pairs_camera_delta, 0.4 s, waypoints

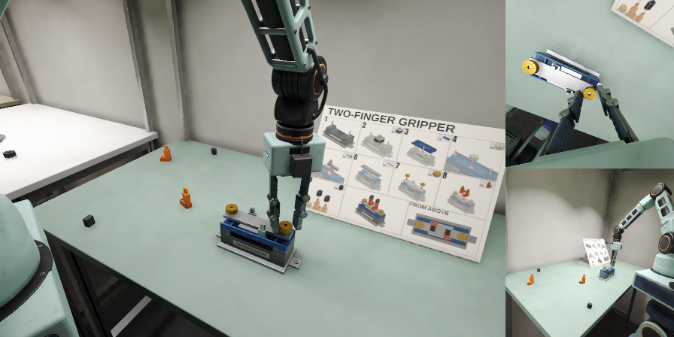R 69 105 548, -1 88 47, 98 -9 20, 36. Base. Camera 460, 1 -88 -47

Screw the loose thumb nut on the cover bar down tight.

position x=+0 y=+1 z=+1 rotation rx=+0.4 ry=-31.7 rz=-16.9
